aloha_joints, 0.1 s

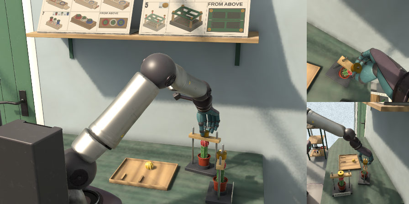R joints 41 45 36 77 -23 30 -7, 684 -156 175, 0 -1 -100, 100 4 0, 28, tips 15 28 123, 21 71 125, 4 71 125, -13 66 122, -27 68 109. Torso joints 718. Camera -613 -582 739, 85 43 -31, 45 -89 -1
[0.713, 0.786, 0.636, 1.339, -0.409, 0.524, -0.119, 0.29, 0.015, 0.028, 0.123, 0.021, 0.071, 0.125, 0.004, 0.071, 0.125, -0.013, 0.066, 0.122, -0.027, 0.068, 0.109, 0.718]

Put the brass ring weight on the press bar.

[0.712, 0.791, 0.632, 1.341, -0.411, 0.516, -0.119, 0.13, 0.016, 0.042, 0.119, 0.020, 0.061, 0.123, 0.004, 0.066, 0.124, -0.013, 0.066, 0.122, -0.027, 0.068, 0.109, 0.718]
